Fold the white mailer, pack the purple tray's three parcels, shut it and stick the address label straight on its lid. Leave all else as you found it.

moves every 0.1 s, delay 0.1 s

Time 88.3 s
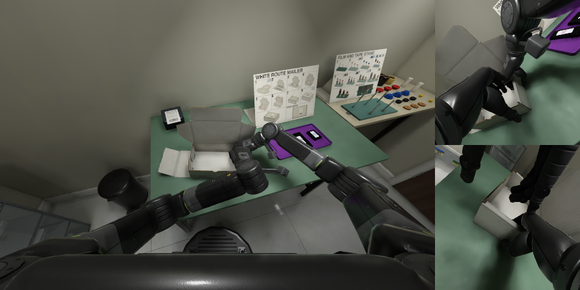C552 R529656348494600498400494499004t516540622i523558624m504558623r488558621l473560610e597599289 L527632330499598520504520402076t515508624i514399625m504436626r487439621l472429609e456620279 E500552

Lm500506500r500505500l500505500
Lm500506500r500505500l500505500
Lm500506500r500505500l500505500
Lm500506500r500505500l500505500
Ri497481491r500497499l500499500 Lt500498500i507498500m501501499r500495501l500496501
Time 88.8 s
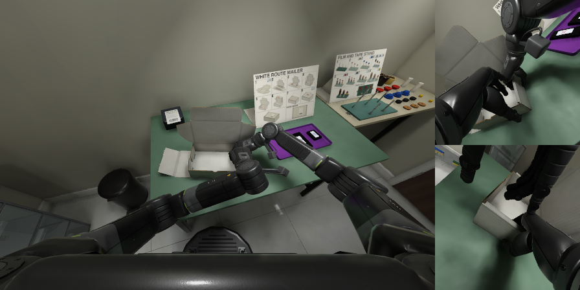C552 R529656348494600498400494499004t516540622i523558624m504558623r488558621l473560610e597599289 L527632330499598520504520402071t515508624i514399625m503445626r487447622l472437609e456620279 E500552

Lt500487502i506504502m501502498r500479500l500487500
Lt500498500i507499500m500503499r500490501l500498500
Lt500497499i507502500r500507499l500507499
Lt500500499m500502501r500507499l501506500
Lt500497499r501507499l501506500
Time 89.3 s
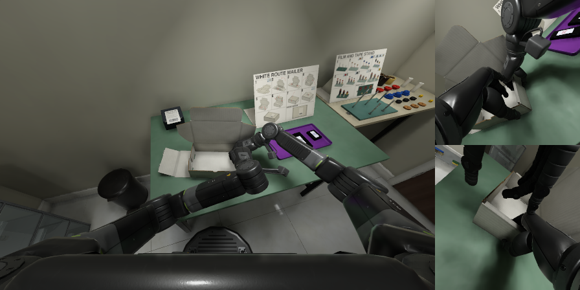C552 R529656348494600499400494499003t517539622i525557624m504558623r488558620l473559610e597599289 L527632330499598520504520402062t515502625i515400625m504449625r487441622l472436609e456620279 E500552

Lt500495500r501506500l500505500
Lt500495500i505498499r500505500l500506500
Lt500494500i501491498r500505500l500506500
Lt500493500l500506500
Ri495481490 Lt500492500
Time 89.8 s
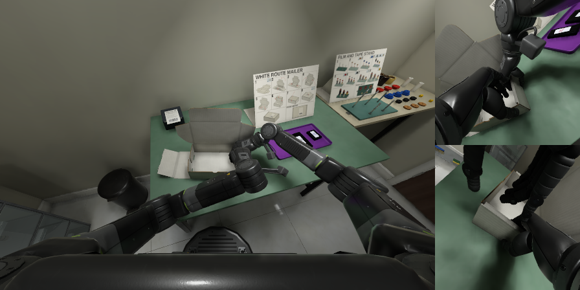C552 R528655348496600499400496499004t517538622i525557624m504557623r488557620l473559610e597598289 L527634330500598518502518402053t515496624i520406627m504450625r488448622l472443610e456620279 E500552

Lt500491500
Lt500490500
Rt502521492m501491497r500497499l500498500 Lt500491500
Lt500492500
Lt500492500
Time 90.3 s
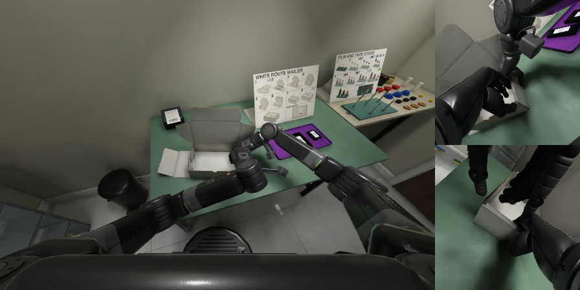C552 R528655348496600499400496499004t515539622i519557624m504557623r488557620l473558610e597598289 L527634329500598517502517402040t515481624i520403627m504450625r488449622l472447609e456620279 E500552

Lt500493500
Lt500493500
Lt500494500
Lt499494500
Lt499495500
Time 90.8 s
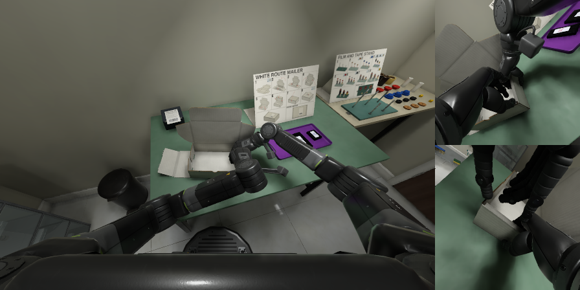C552 R528655348496600499400496499004t516538623i519557624m505557624r488557620l473557610e597598289 L527634329500598518502518402030t516471624i520403627m504450625r488449622l472447609e456620279 E500552

Lt500495500
Lt500495500
Lt500495500
Lt500495500
Lt500495500
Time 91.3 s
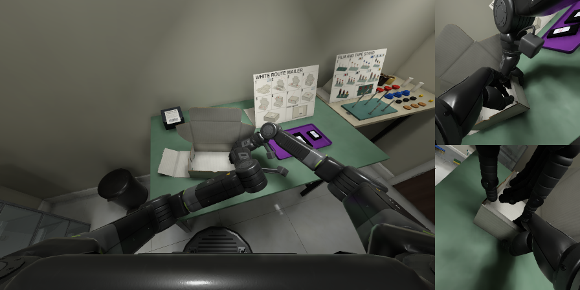C552 R528655348496600499400496499004t516538623i519557624m505557624r488557620l473557610e597598289 L527634329500598518502518402022t515463625i520403627m504450625r488449622l472447609e456620279 E500552

Lt500495500
Lt500496500r500497500l500498500
Lt501486494i500502500m500504498r500480500l500480500
Lt500498500i501495499m499500500r499491500l499489501
Li501497498m499500500r500505500l501505499
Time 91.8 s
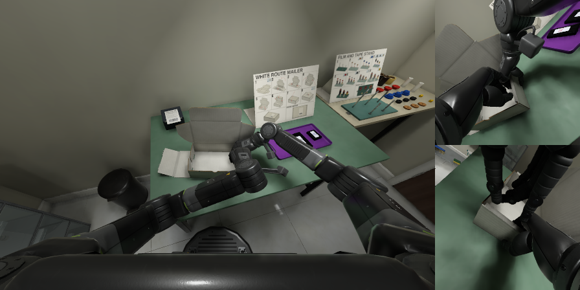C552 R528655348496600499400496499004t516538623i519557624m505557624r488557620l473557610e597598289 L527634330500598518502518402011t516454623i520405627m504450625r487439622l471437610e456620279 E500552

Li501495498m500499500r500506499l501508499
L499499499i500496498r501507499l501508499
Li500495498r500505499l501504500
Li500495498r500505500
Lt500497498i500493498m500501499r499492501l499494501
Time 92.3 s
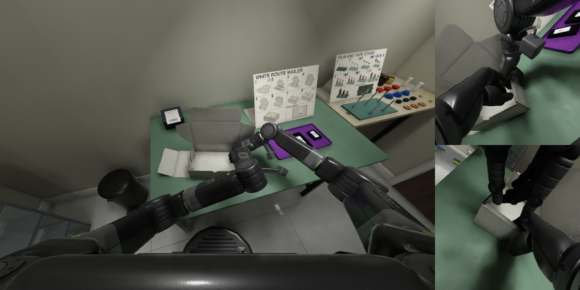C552 R528655348496600499400496499004t516538623i519557624m505557624r488557620l473557610e597598289 L527634330500598518502518402014t516456625i521406627m504449625r487447621l472446609e456621279 E500552

Lt501483492i500501500m501505497r500480500l500479500
Lt503472485i500509501m501508496
Lt503472484i500511502m501509496
Lt501490494i500502500m500504498
Lt498508505i500492499m500499501
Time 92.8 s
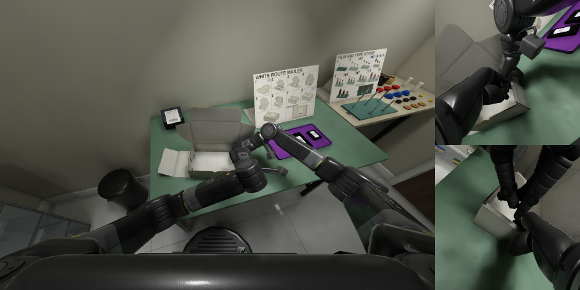C552 R528655348496600500400496499004t516538623i519557624m505557624r488557620l473557610e597598289 L527634330500598518502518402000t519431611i520416629m505456622r487429621l472426610e456621278 E500552

Lt497518510i500487498m500496503l500501500
Lt496524512i501490497m499493504r500505500l500504500
Lt497519508i501493497
Li500495498r500505500l500505500
Lr500505500l500505500
